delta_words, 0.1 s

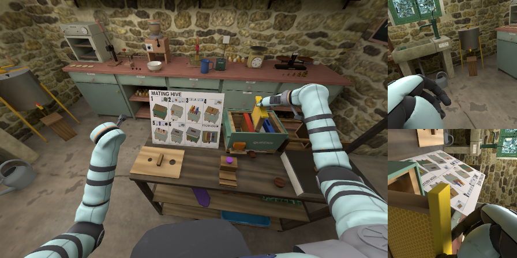R 337 379 541, 11 71 70, -99 1 15, 11, tips 12 23 104, 13 57 105, 6 37 53. L -355 432 385, -1 82 57, 99 7 -8, 23, tips 14 -14 91, 14 -64 91, 5 -36 62. Base. Head -6 45. Camera 1567, 0 71 71, 100 0 0

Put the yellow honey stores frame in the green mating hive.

R left 41 away 20 ccw 5 close 11t502526490i504474489m500500500 L right 0 open 1t500500500i499499501m500500500 B500500500
